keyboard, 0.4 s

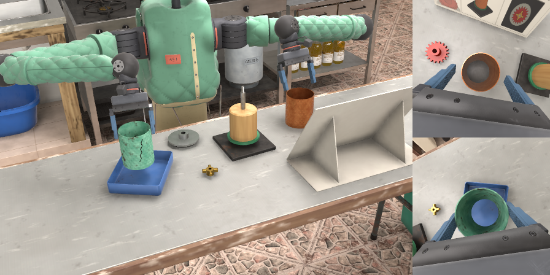R -263 759 1325, 9 88 -47, -98 0 -19, 104. L 303 763 1639, 20 89 -41, -90 0 -43, 110. Camera 919, -3 51 86, 100 5 0

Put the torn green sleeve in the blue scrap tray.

R> d1 f16 x10
